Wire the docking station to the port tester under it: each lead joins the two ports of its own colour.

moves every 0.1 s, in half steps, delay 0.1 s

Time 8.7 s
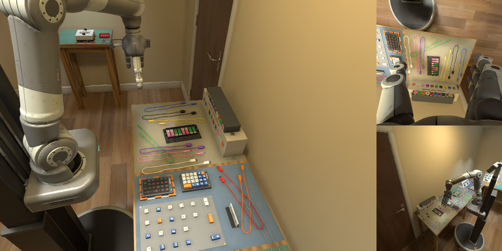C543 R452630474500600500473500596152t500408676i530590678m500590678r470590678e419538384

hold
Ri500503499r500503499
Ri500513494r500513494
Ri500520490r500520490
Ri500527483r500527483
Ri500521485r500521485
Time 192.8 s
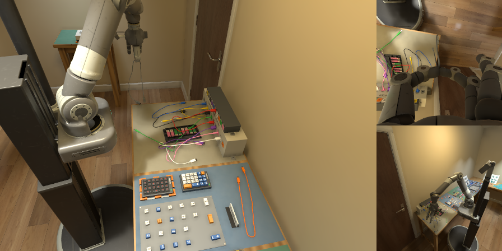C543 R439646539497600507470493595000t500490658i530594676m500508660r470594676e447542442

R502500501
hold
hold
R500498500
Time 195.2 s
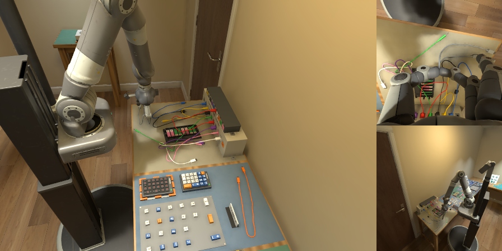C543 R459696478498600507470493595000t500490658i530595676m500508660r470594676e453540424

R520572449
R522566457
R517558466
R508546472
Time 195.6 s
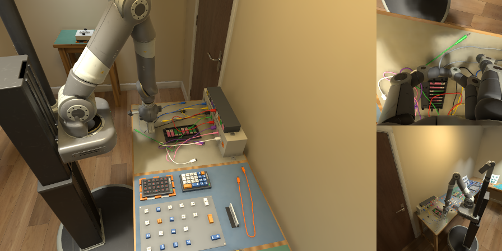C543 R463712467498600507470493595000t500490658i530595676m500508660r470594676e461547434

R504536474
R503532476
R504530479
R506526480
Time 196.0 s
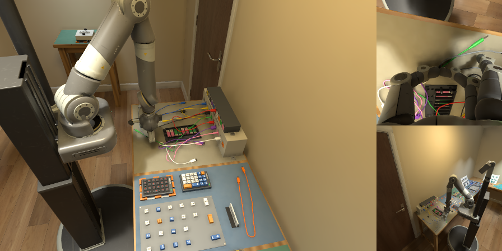C543 R464721461498600507470493595000t500490658i530595676m500508660r470594676e458552451

R504516486
hold
R500500500
hold
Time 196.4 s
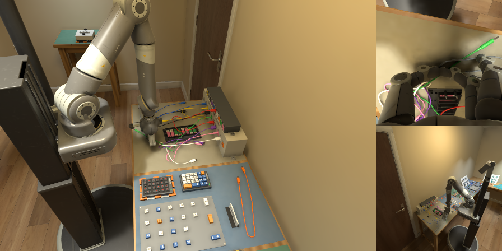C543 R464724459499600507470493595000t500490658i530595676m500508660r470594676e457556459

hold
Rt500516488i500506497m500474480r500506497
Rt500504495i500518490m500490492r500516491
Rt500493499i500522487m500505498r500523487
Rt500491500i500521486m500509499r500518488
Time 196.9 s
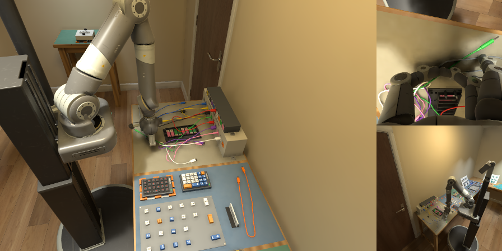C543 R465724459499600506470493595000t500490658i530602673m500508661r470600673e456556459

Rt500491501i500515489m500510501r500515489
Rt500495501m500506502r500506495
Rt500499500m500501501r500508493
Rr500504496
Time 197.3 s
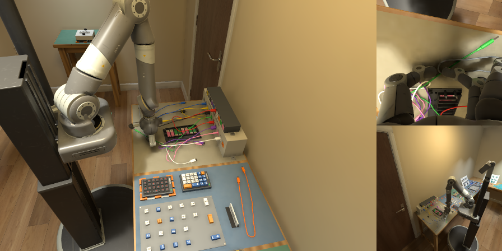C543 R465724459499600506470493595012t500481658i530624657m500517660r470621661e456556459

Rr500502498
hold
hold
R504486505t500501500m500498499
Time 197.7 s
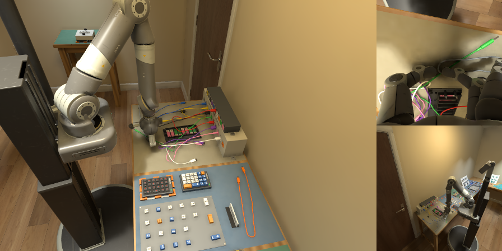C543 R465724459499600506470493595012t500481658i530625657m500516660r470625657e456556459

R511470509501500503500t500503498i500498502m500494497r500497503
R514466509t500501499i500499500m500497498r500499500
R515468507500502500500t500504498i500497503m500494497r500496503
R510472506t500500501i500502498m500502502r500502498
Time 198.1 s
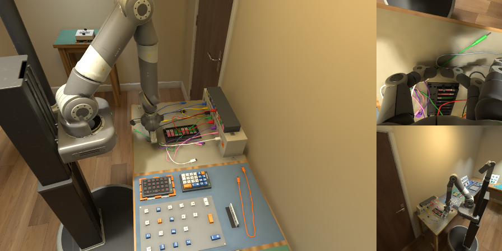C543 R467718461498600506470493595006t500483657i530622659m500512658r470622659e462552446

R506476506m500503502r500503497
R507476504i500503497r500506494
R508474503
R508462505r500505496e489478450
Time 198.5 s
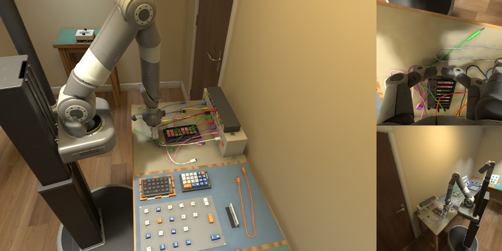C543 R468712462498600506471494595007t500483657i530625657m500514660r470619662e465549430

R507442507e471468441
R498430511500492500500e461466435
R489430514500484500500r500504496
R472456532500464500500
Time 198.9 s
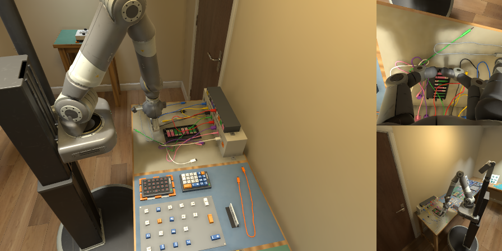C543 R468697464499600506465494593008t500483658i530625657m500515660r470623659e457541415

R454492554499440502500
R455512575499426502500r500504496
R466516587500424500500
R473514592500426500500
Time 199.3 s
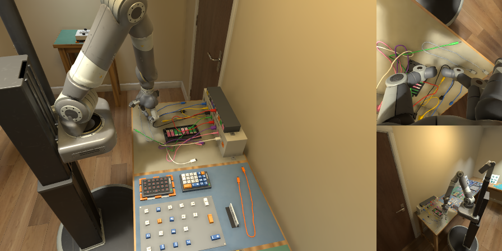C543 R459697479496600504423494563008t500483658i530625657m500515660r470622660e463545422

R475514595500426500500
R477516597501426498500
R476516594501426498500
R477512589501428498500
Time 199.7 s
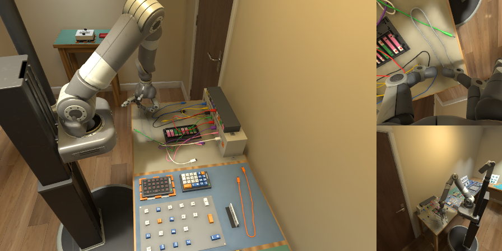C543 R454700498495600501402495518008t500483658i530625657m500515660r470622660e471554433

R478512583501434498500
R483510565501448498500
R489506543501464498500
R495502523503480499500
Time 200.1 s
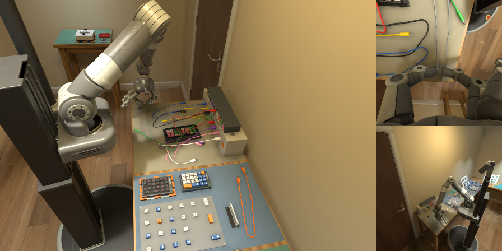C543 R450703514496600498404496473008t500483658i530625657m500515660r470622660e475564447

hold
R500500500
hold
hold
R500522500
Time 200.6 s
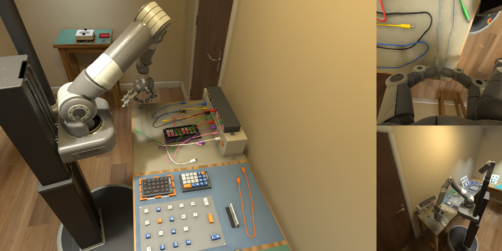C543 R449703516496600499406496467008t500483658i530625657m500515660r470622660e475566449

R500546500498500499500e512530526
R501566503e514542535
R502578501e513548539
R500576500e510546537
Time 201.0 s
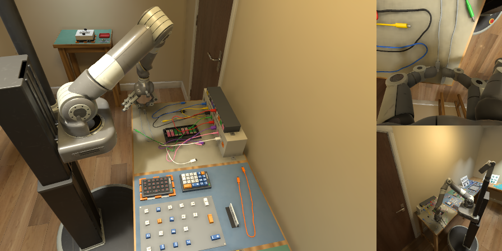C543 R449712516496600498406496467008t500483658i530625657m500515660r470622660e477572454

R498566499e506540532
R498546499e503528521
R500526500e502516511
Re501506506
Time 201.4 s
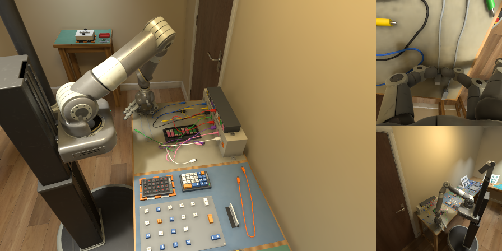C543 R449727516496600498406496467008t500483658i530625657m500515660r470622660e479581461

hold
R498502499
Rt500499501
hold
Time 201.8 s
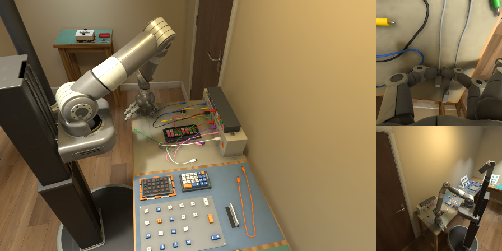C543 R449728516497600499406497467008t500483657i530625657m500515660r470622660e479582462

hold
Rt500504501m500496500r500503497
hold
Rm500495500
Rt500504500m500495500
Rt500499500m500500501
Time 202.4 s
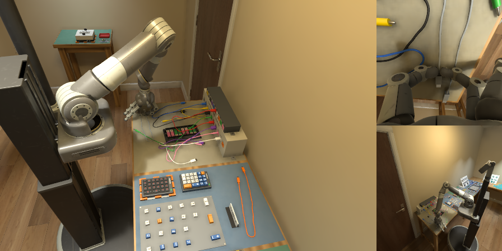C543 R449728516497600499406497467001t500486658i530625657m500511660r470621660e479581462

Rt500507496i500497503m500488493r500502498
Rt500505497i500493506m500491495r500499500
Rt500504498m500493496
R498496499t500503499i500496503m500496498r500501499
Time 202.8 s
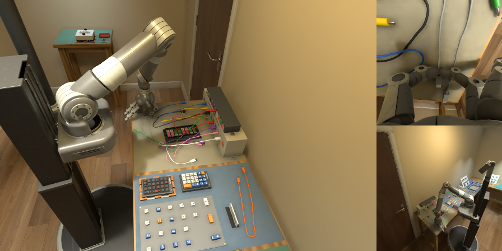C543 R449728516497600499406497467000t500487657i530622659m500509660r470619662e479582462

R498486499i500498502
R500468500r500505496
R502450501i500498501
R504432500500504500500i500501499r500503497
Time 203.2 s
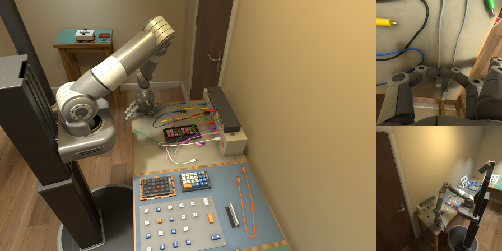C543 R449723516497600499406496467000t500486657i530618663m500509660r470617664e478577459

R503418502500506500500i500501499
R511410512500520500500i500499501
R523408527500540500500e487458461
R532406535500552500500i500499501
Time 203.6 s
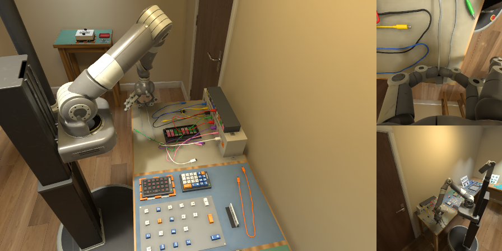C543 R450707517497600499403497475000t500486657i530618663m500509660r470614666e476568452

R533406537499554502500i500501499r500506495
R541420540499556502500i500502498
R559446542500556500500
R578476545498556499500i500500499
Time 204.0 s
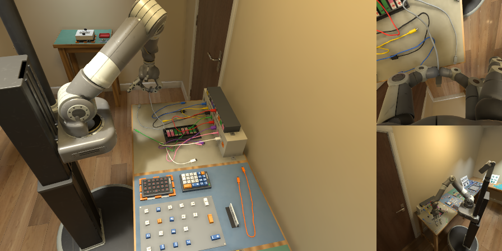C543 R458687526497600501401496516000t500486657i530617663m500509660r470615665e472560446

R590498545500554500500r500505496
R594512545500552500500
R595514544500552500500e524544529
R595512537501554498500e523542524
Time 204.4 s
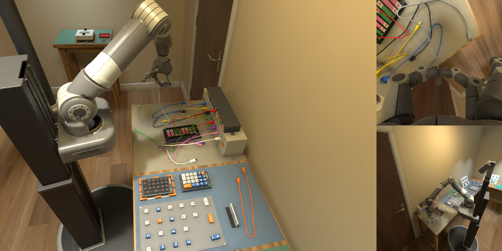C543 R477685536497600502416496555000t500486657i530617663m500509660r470618663e474565450

R595508525501554498500
R591498498501556498500
R586488462501558498500
R578490448501552498500
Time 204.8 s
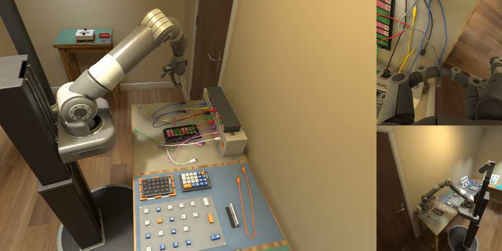C543 R497686541497600502447497585000t500486657i530617662m500509660r470619662e478572454

R567508457501542498500
R553536484501528498500
R538558507
R526566519
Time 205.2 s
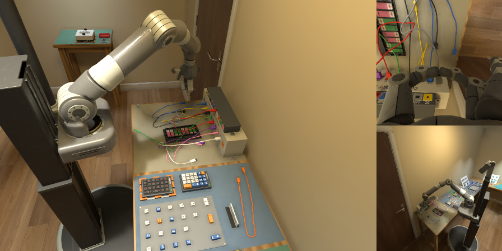C543 R513689533499600504477496597000t500486657i530617662m500509660r470619662e481573450

R522568521
R523566519
R525560516
R523548512
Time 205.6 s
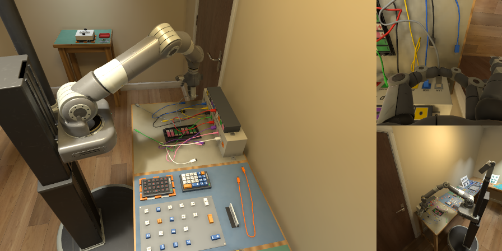C543 R519704537499600503478497597000t500486657i530617662m500509660r470619662e485586456

R522536507
R514522504
Ri500500501
Ri500499501
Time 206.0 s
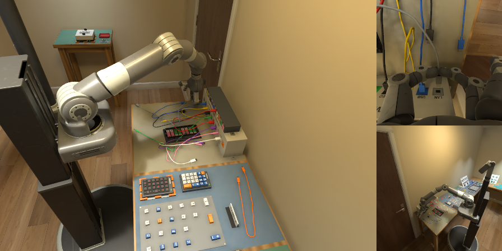C543 R523712540499600503478497597000t500486657i530617662m500509660r470619662e487594460

Ri500498502r500500499
Ri500497502
hold
R500500500
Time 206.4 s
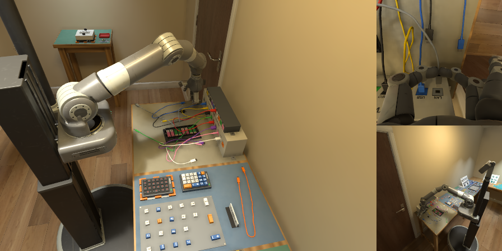C543 R523712540500600504478496597000t500486657i530616664m500509660r470616664e487594460

hold
hold
R506500502496504500500
R514498504491508499500
R516498508491510499500
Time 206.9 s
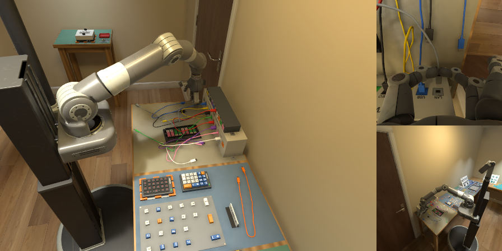C543 R524712540500600502479498598000t500486657i530614665m500509660r470614666e487594461

R515498507491508499500
R512500503493506500500
R510502504
R509504501
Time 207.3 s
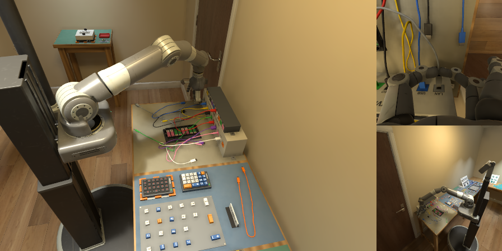C543 R527712541500600496485504599000t500486657i530614665m500509660r470614666e485599466

R509506501
R509504501
R506504502
hold
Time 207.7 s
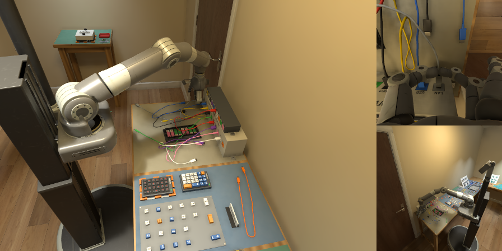C543 R529713541500600496485504599000t500486657i530614665m500509660r470614666e485602467

hold
R501500498
hold
hold
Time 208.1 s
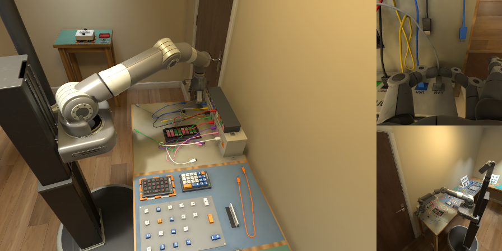C543 R529713541500600496485504599000t500487657i530614665m500509660r470614666e485602467

R500500500
hold
R502494501
R506490499
R507492500
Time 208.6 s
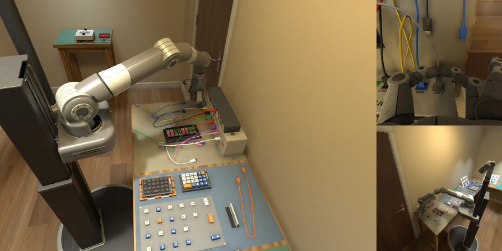C543 R529713542500600496485504599000t500487657i530614665m500509660r470614666e485602467

R512496500498500499500r500505496
R512498500500496496500
R510498499502490494500i500501500
R510496499502490494500i500502499r500505496
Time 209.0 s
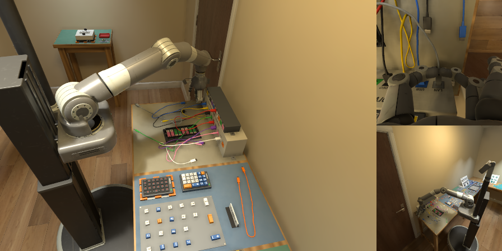C543 R530712542501600496484505599000t500487657i530614665m500509660r470615665e484602467

R512498500501490491500e503492492
R509500501501488491500i500501499
R509498501502488494500
R512496503502492497500i500501499r500502498
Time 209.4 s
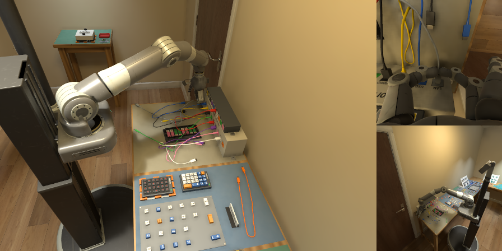C543 R531712542507600497476505597000t500487658i530616664m500509660r470618663e485599466

R518496505502496497500
R526496504
R530494505
R528494504
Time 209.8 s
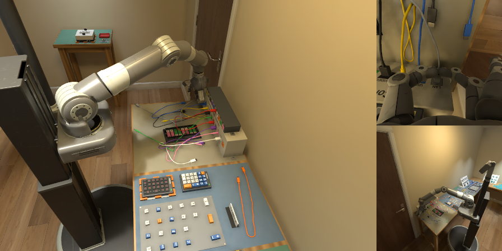C543 R532712542509600498473504596000t500486658i530617663m500509660r470617664e485599466

hold
R524494503
hold
R522494502r500505496
R516496501t500502499i500502498m500499499
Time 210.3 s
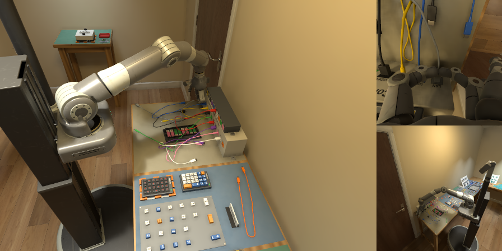C543 R532712542508600498474504596000t500486658i530617663m500508660r470616664e485600466

R507496500500500500500t500499500i500505496m500503500r500505496
R501490498499500502500t500497500i500507494m500506501r500505495
R494482498499500502500m500506501r500504496
R486462500t500497499m500504500r500504496
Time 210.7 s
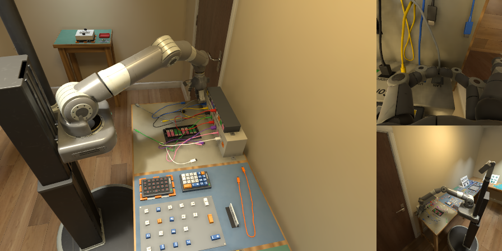C543 R533711542508600498474504597004t500485658i530622659m500512660r470621660e485598465

R479442499t500498500r500503497
R472428496t500499500
R462422493
R454422490499496502500r500503497
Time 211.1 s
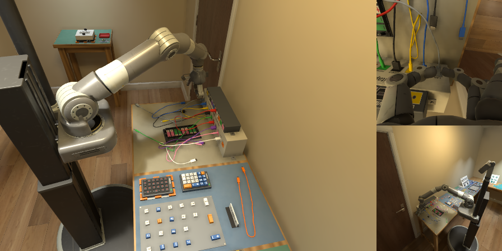C543 R528700542508600498474504596009t500483658i530624657m500515660r470620662e483589463

R447428490499488502500r500503497
R428458490499466502500r500503497
R408490492500444504500r500503497e489458469
R400512494500430504500r500503497e498474473
